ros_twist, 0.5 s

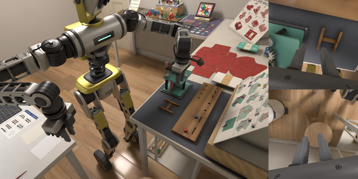R 301 -358 194, 0 0 -100, -50 87 0, 20. L 401 218 150, -1 1 -100, 11 -99 -1, 32. Base. Camera 763 -420 715, -57 50 -65, 71 70 -8

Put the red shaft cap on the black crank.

right_twist: {linear: {x: 0.000, y: 0.000, z: 0.000}, angular: {x: 0.00, y: 0.00, z: 0.00}}
right_gripper: {position: 0.020}
left_twist: {linear: {x: 0.159, y: -0.163, z: -0.069}, angular: {x: 0.00, y: -0.01, z: 0.01}}
left_gripper: {position: 0.032}
cmd_vel: {linear: {x: 0.000, y: 0.000}, angular: {z: 0.000}}
